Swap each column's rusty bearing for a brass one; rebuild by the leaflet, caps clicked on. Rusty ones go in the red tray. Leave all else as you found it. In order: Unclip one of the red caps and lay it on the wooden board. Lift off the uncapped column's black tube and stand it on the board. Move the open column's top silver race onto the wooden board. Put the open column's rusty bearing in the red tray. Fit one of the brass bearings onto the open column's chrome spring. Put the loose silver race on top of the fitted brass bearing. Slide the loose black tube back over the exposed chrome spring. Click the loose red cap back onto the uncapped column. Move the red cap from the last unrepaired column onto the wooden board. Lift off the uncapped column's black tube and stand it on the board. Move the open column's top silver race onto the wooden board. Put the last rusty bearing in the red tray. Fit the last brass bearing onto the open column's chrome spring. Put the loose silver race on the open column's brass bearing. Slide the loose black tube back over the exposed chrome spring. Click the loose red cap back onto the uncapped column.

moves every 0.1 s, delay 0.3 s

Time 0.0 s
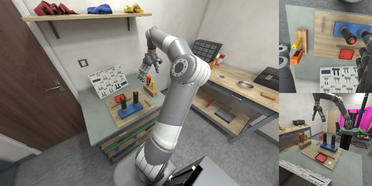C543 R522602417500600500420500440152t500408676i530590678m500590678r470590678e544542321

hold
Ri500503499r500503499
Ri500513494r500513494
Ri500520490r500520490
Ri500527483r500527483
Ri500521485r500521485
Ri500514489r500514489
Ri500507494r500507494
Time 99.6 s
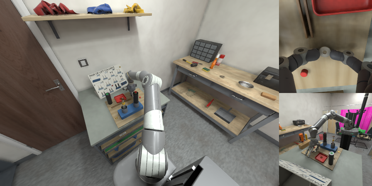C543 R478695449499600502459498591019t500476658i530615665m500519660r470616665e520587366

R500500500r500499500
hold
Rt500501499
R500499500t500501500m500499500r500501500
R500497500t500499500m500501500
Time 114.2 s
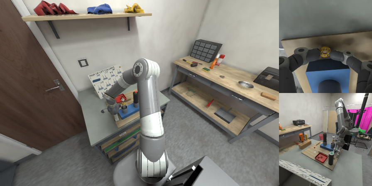C543 R445692375500600500459500591018t500477658i530607670m500519660r470612668e509555345

R515454485e517473460
R514453487e514475458
R513452489e510477456
R512451492e505479455
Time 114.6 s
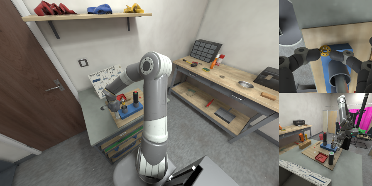C543 R451673369500600501459499591017t500478658i530601673m500518660r470610669e516543332

R512451493e499481453
R511450495e492484450
R510450497
R509452498
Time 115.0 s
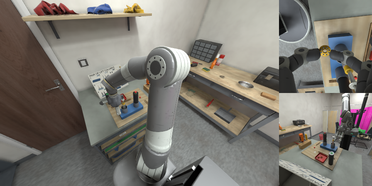C543 R457652364500600501459499591017t500478658i530601673m500518660r470610669e521532311

R508454499
R507452501e472499465
R507450503
R508450507
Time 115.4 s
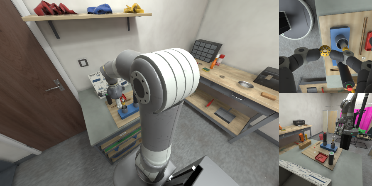C543 R461631363500600501459499591017t500478658i530601673m500518660r470610669e512526287

R508451511
R506457516
R505465521
R503481525
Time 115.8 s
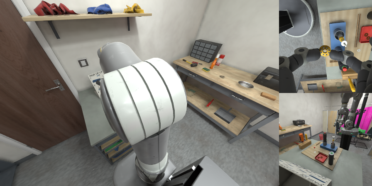C543 R465609365500600501459499591017t500478658i530601673m500518660r470610669e502526274

R501499527
R500518528
R498532527e526510544
R498541523e520511539
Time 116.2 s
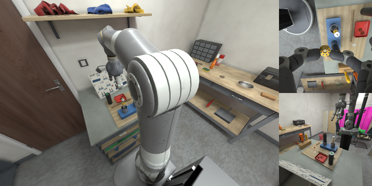C543 R466597374500600500459500591017t500478658i530601673m500518660r470610669e510526284

R498546518e514511532
R498547513
R499545509
R499535505
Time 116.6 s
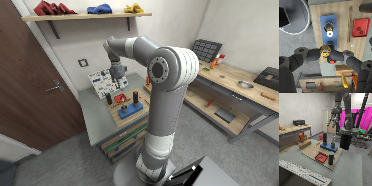C543 R465612385501600499459501591017t500478658i530601673m500518660r470610669e522530304

R500524502
R501512501
hold
R500500500
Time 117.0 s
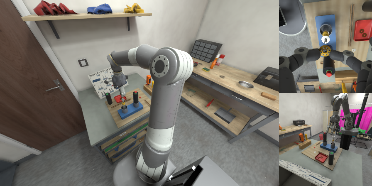C543 R465629388501600499459501591017t500478658i530601673m500518660r470610669e525534315

hold
R500501500
R500508500
R501517501
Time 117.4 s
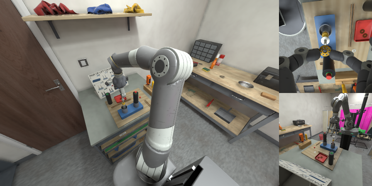C543 R465631389500600500459500591017t500478658i530601673m500518660r470610669e525534316

R501520501
R501517501e505504508
R501514500
R501513499
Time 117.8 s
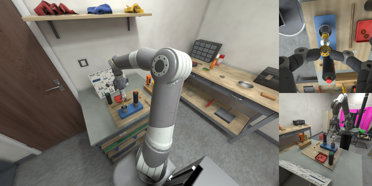C543 R465636389500600500459501591017t500478658i530601673m500518660r470610669e525535317

R500513500
R500513500
R500509500
hold
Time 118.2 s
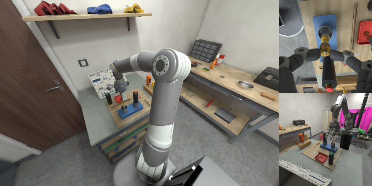C543 R465643389500600500459500591017t500478658i530601673m500518660r470610669e526537320

hold
R500499500t500503499i500499501
R500497500t500501499m500498499r500501500
R500492500t500499500i500500499m500501500
R500487501t500498500i500500499m500502500
